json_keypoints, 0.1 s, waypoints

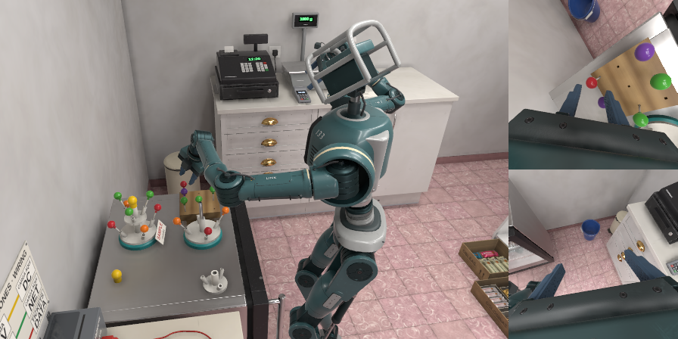R 202 -577 348, 66 -9 -75, 18 -94 27, 110. L 600 -17 123, 39 -18 -90, -80 42 -43, 43. Base. Camera 111 1180 943, 16 -84 -53, -98 -20 1
{"right": {"points": [123.6, -565.6, 438.0, 190.8, -515.3, 330.4, 214.1, -638.1, 366.0]}, "left": {"points": [553.1, 4.9, 230.9, 575.2, -4.1, 109.2, 625.1, -30.2, 136.2]}, "base": [0.0, 0.0, 0.000]}

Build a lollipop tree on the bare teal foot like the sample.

{"right": {"points": [123.6, -565.4, 438.0, 190.8, -515.1, 330.5, 214.0, -637.9, 366.0]}, "left": {"points": [559.1, 1.1, 228.6, 581.2, -9.1, 107.0, 632.4, -32.1, 134.3]}, "base": [0.4, -0.4, -0.001]}
